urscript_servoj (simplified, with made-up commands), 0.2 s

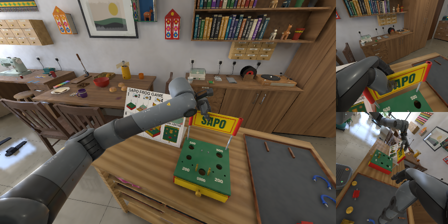R joints -23 78 55 97 117 -104 -53, 363 -540 1161, 1 -1 -100, 53 85 0, 96, tips 17 -13 122, 29 106 123, 6 107 125, -18 106 121. L joints 63 31 -49 103 52 -69 72, 590 -119 1119, -13 -49 -86, -97 24 1, 1, tips 17 -40 122, 24 -58 124, 6 -58 124, -14 -58 120. Torso joints 689. Base. Head 7 36. Camera 137 10 1460, 81 10 -58, 12 -99 0
right: servoj([-0.3937, 1.3564, 0.9594, 1.7015, 2.0446, -1.8167, -0.9191])
right: rq_move(0)
right: set_thumb([0.017, -0.013, 0.122])
right: set_index([0.029, 0.106, 0.123])
right: set_middle([0.006, 0.107, 0.125])
right: set_ring([-0.018, 0.106, 0.121])
left: servoj([1.1011, 0.5378, -0.8478, 1.8063, 0.9132, -1.2060, 1.2573])
left: rq_move(251)
left: set_thumb([0.017, -0.040, 0.122])
left: set_index([0.024, -0.058, 0.124])
left: set_middle([0.006, -0.058, 0.124])
left: set_ring([-0.014, -0.058, 0.120])
set_torso([0.689])
set_base([0.000, 0.000, 0.0000])
set_head([0.1232, 0.6236])

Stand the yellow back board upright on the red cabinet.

right: servoj([-0.3934, 1.3558, 0.9598, 1.7032, 2.0446, -1.8163, -0.9173])
right: set_index([0.030, 0.106, 0.124])
right: set_ring([-0.018, 0.107, 0.121])
left: servoj([1.0825, 0.5471, -0.8449, 1.8185, 0.8992, -1.1790, 1.2455])
left: rq_move(255)
left: set_thumb([0.023, -0.073, 0.104])
left: set_index([0.023, -0.034, 0.113])
left: set_middle([0.006, -0.045, 0.117])
left: set_ring([-0.014, -0.055, 0.119])
set_base([0.000, 0.000, -0.0004])
